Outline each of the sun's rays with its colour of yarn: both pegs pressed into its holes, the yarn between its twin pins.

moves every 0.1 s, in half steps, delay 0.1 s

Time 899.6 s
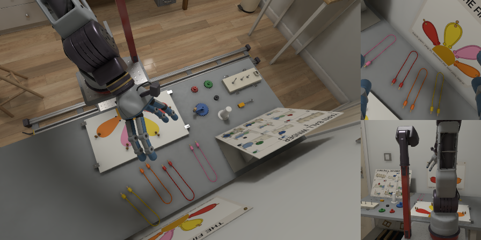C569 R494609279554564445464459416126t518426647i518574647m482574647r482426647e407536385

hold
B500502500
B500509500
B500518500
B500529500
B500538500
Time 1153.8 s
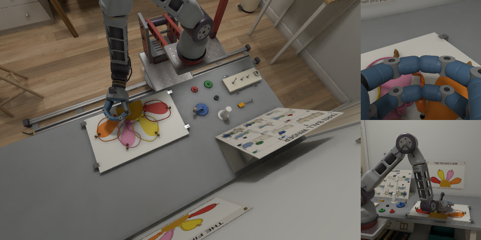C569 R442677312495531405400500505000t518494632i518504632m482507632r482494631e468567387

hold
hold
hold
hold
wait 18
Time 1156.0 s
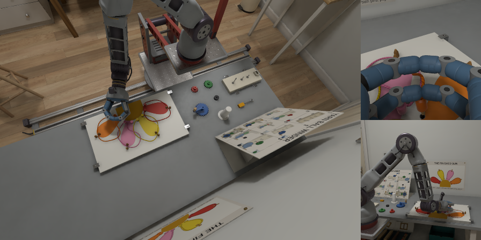C569 R442677312495531405400500505000t518494632i518504632m482507632r482494631e468567387

hold
hold
hold
hold
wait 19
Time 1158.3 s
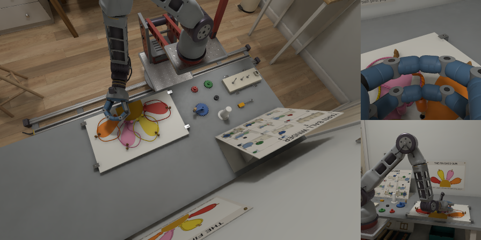C569 R442677312495531405400500505000t518494632i518504632m482507632r482494631e468567387

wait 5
R500506500
R502512499
R502514499
R502510499
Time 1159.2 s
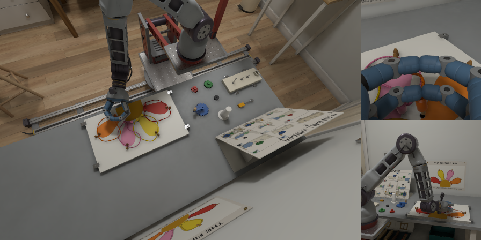C569 R442678312495531405400500505000t518494632i518504632m482507632r482494631e467568386

R500510500
R500508500
R499506503
R497502508
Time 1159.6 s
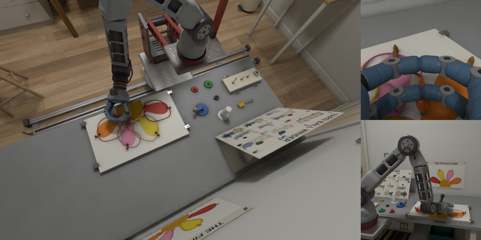C569 R442680312495531405400500505000t518494632i518504632m482507632r482494631e466569385

R496502511
R495500509
R498502505
R499506503
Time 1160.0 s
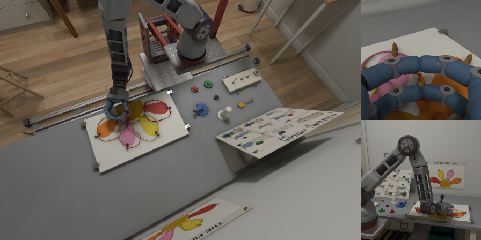C569 R441680314495531405400500505000t518494632i518504632m482507632r482494631e465569386

R500508500
R499510498
R500510500
R500512500
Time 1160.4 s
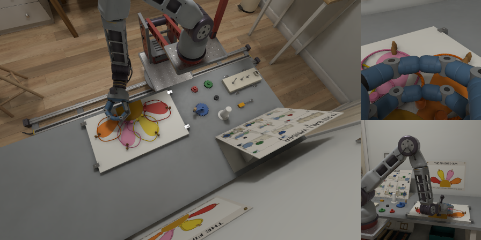C569 R441681314495531405400500505000t518494632i518504632m482507632r482494631e464570386

R500514500r500510495
R500516500
R500514500
R500516500
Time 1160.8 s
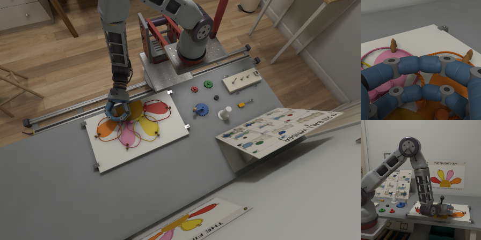C569 R441683314495531405400500505000t518494632i518504632m482507632r482494631e464571386

hold
hold
R501508502
R501502502
R500498500
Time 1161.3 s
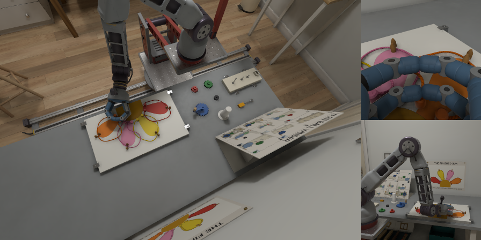C569 R441683314495531405400500505000t518494632i518504632m482507632r482494631e464571386

R500496500
hold
hold
hold
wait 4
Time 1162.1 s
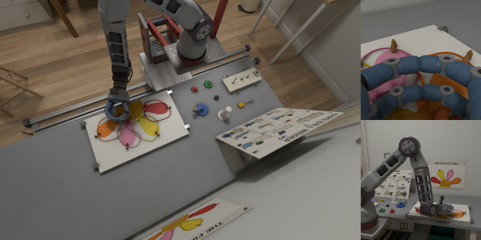C569 R441682314495531405400500505000t518494632i518504632m482507632r482494631e464571386

hold
hold
hold
hold
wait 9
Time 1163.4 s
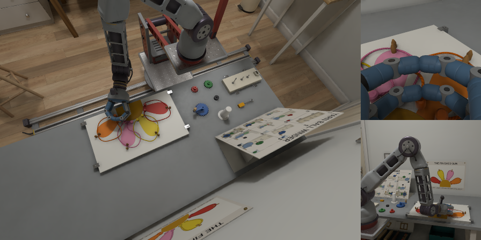C569 R441682314495531405400500505000t518494632i518504632m482507632r482494631e464571386

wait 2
Rt500504496i500492494m500492494r500507496
Rt500495499i500504497m500503497r500496498
Rt500486499i500516498m500514498r500485499
Rt500483501i500519499m500517499r500482500
Rm500515500r500484501
Rm500508501r500492501
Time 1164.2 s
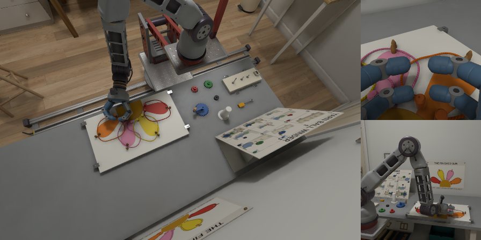C569 R441682314495531405400500505023t518479631i518518630m482519630r482481630e464571386

Rt500498500
Rt500500499
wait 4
R501490506502500499500t500496500i500504500m500503500r500497500
R500470515504500500500t500493500i500507500m500507499r500493500
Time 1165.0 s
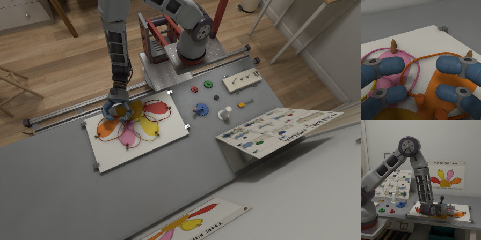C569 R441682314495531405400500505032t518476631i518524630m482524631r482476631e464571386

R497444528509500500500t500490503i500510503m500510503r500490503
R493424538514500498500t500489508i500512508m500511508r500488508
R486414551517500499500t500489512i500512512m500512512r500488512
R479414558520500500500t500491512i500510512m500510512r500490512
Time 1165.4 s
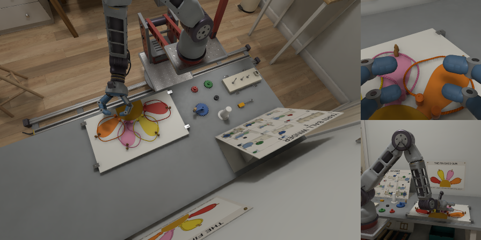C569 R441673319495536407400500505051t518466634i518533634m482534634r482467634e472561394

R477420564520500500500t500491508i500510509m500510509r500490509
R478426567517500499500
R484440560514500498500
R486458546511500499500m500501500r500499500
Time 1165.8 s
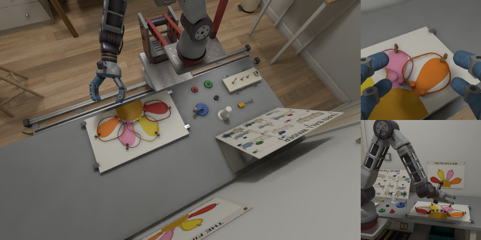C569 R436656332496548412400500505076t518455647i518547646m482547647r482453646e487547408

R492478526t500498500
R496492511
R500498500502500499500
hold
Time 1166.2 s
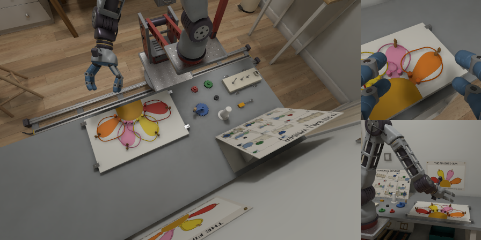C569 R434651338496552415400500505080t518452647i518548647m482548647r482452647e492544413

hold
hold
hold
hold
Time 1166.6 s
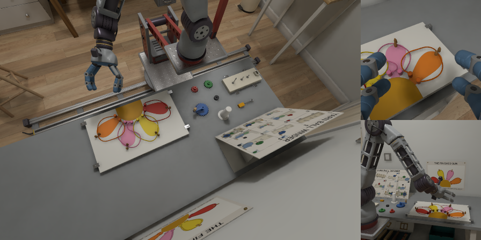C569 R434651338496553415400500505080t518452647i518548647m482548647r482452647e493544413

hold
hold
hold
hold
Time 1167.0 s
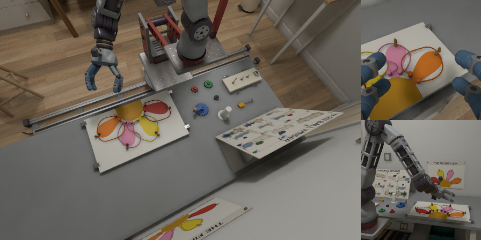C569 R434651338496553415400500505080t518452647i518548647m482548647r482452647e493544413

hold
hold
hold
hold
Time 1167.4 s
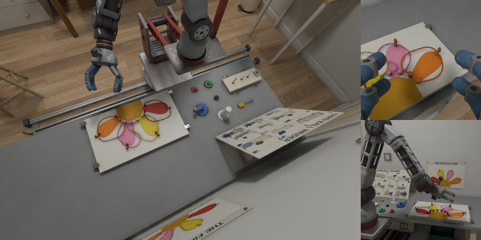C569 R434651338496553415400500505080t518452647i518548647m482548647r482452647e493544413

done
